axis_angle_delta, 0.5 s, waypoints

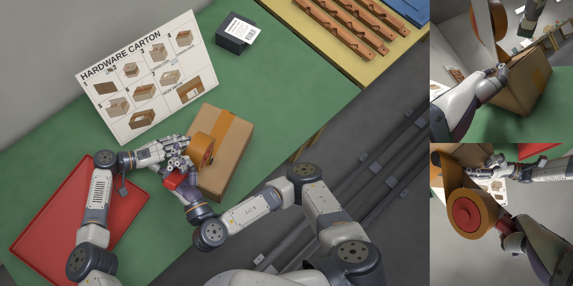R 490 -31 1125, 78 -47 41, 63 64 -45, 0, tips 24 72 95, 20 80 127, 6 36 68, -10 31 64, -15 28 91. L 572 -6 850, -16 -60 -79, 4 79 -61, 35, tips 61 -90 65, 26 -135 106, 4 -145 110, -17 -139 104, -41 -114 95. Base. Camera 140 46 2030, 34 -16 -93, -43 -90 0

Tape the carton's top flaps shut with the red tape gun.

right position: -4.4 5.9 -1.1; rotation: 0.72 0.69 -0.01 2.4; thumb: 0.2 1.4 -1.6; index: 0.0 -1.1 -0.1; middle: 0.1 0.2 -0.8; ring: 0.0 0.1 -0.2; little: 0.2 -0.1 -0.2
left position: 0.0 0.0 -1.7; rotation: 0.90 0.31 0.31 2.4; gripper: 2.2; thumb: -0.3 -0.5 -0.7; index: -0.2 -0.4 -0.3; middle: -0.1 0.4 0.3; ring: 0.0 0.5 0.4; little: 0.0 0.0 0.0
base: 0.0 -0.1 0.0
